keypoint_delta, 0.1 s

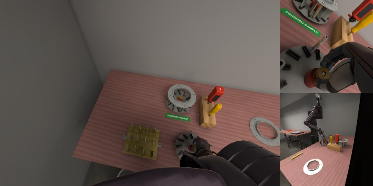R 290 726 141, 0 100 1, 45 -1 89, 26, tips 14 19 105, 21 57 105, 5 59 105, -8 34 49, -18 33 45. Base. Head -14 56. Camera 797, 0 83 55, 100 0 0

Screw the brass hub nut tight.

R502501500523500484473501512t499496500i499506500m500504500r500499504l500500503 B500500500
